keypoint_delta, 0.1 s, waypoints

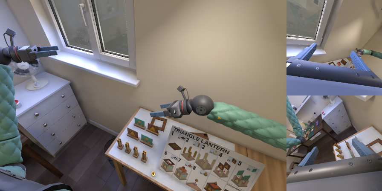R 75 504 445, -82 49 30, 51 37 78, 110. L -414 260 601, 89 7 45, 46 -19 -87, 110. Base. Camera 867, 0 67 74, 100 0 0

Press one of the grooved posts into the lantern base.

R453531483511528484511517490 L500499500501500499501500499 B501500500
